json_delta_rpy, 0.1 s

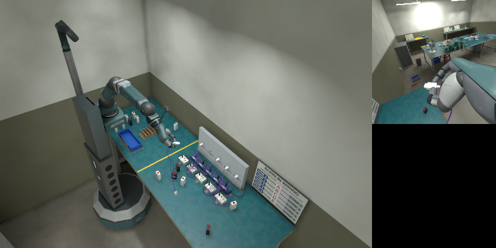R 61 -780 641, 51 -54 -67, -74 -68 -1, 4, tips 14 33 107, 18 59 110, 6 45 62. Base. Camera -570 -1540 1617, 52 56 -65, 74 -67 1

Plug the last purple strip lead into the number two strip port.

{"arm": {"position": {"x": 12.3, "y": -5.9, "z": -3.4}, "rotation": {"roll": 0.0, "pitch": 0.0, "yaw": 0.7}, "grip": 0.00}}
